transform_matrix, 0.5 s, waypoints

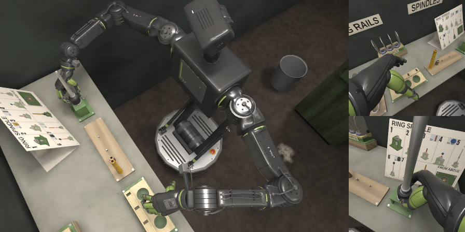R 525 -350 935, -2 49 -87, 100 6 1, 39, tips 15 18 124, 24 72 125, 6 72 125, -10 41 60, -22 40 54. L 457 267 1090, -8 -43 -90, -98 18 0, 96, tips 15 12 123, 21 -106 124, 4 -106 125, -13 -107 122, -28 -104 102. Base. Camera 513 366 2005, -28 -30 -91, -80 60 5
right matrix: -0.061 0.998 -0.022 0.525 0.870 0.064 0.489 -0.350 0.490 0.011 -0.872 0.935; gripper: 0.039; thumb: 0.015 0.018 0.124; index: 0.024 0.072 0.125; middle: 0.006 0.072 0.125; ring: -0.010 0.041 0.060; little: -0.022 0.040 0.054
left matrix: -0.165 -0.983 -0.082 0.457 -0.884 0.185 -0.430 0.267 0.438 0.001 -0.899 1.090; gripper: 0.096; thumb: 0.015 0.012 0.123; index: 0.021 -0.106 0.124; middle: 0.004 -0.106 0.125; ring: -0.013 -0.107 0.122; little: -0.028 -0.104 0.102
base: 0.000 0.000 0.000

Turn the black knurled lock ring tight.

right matrix: 0.415 0.876 0.245 0.522 0.767 -0.482 0.424 -0.348 0.490 0.012 -0.872 0.933; gripper: 0.024; thumb: 0.016 0.036 0.121; index: 0.023 0.060 0.123; middle: 0.006 0.062 0.122; ring: -0.010 0.042 0.056; little: -0.022 0.042 0.051
left matrix: -0.165 -0.983 -0.081 0.457 -0.884 0.184 -0.430 0.267 0.438 0.001 -0.899 1.090
